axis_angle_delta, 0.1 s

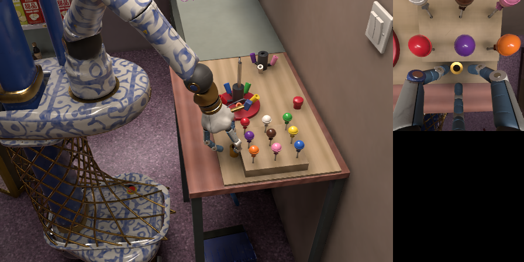R 472 -223 59, 33 1 -95, -39 -91 -15, 42, tips 0 -29 147, 25 15 147, -25 15 147. Base. Camera 390 -1074 916, -1 73 -69, 100 -2 -4

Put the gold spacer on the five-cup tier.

position: 0.2 0.4 -1.1; gripper: 4.2; thumb: 0.0 0.0 0.0; index: 0.0 0.0 0.0; middle: 0.0 0.0 0.0
base: 0.0 0.0 0.0
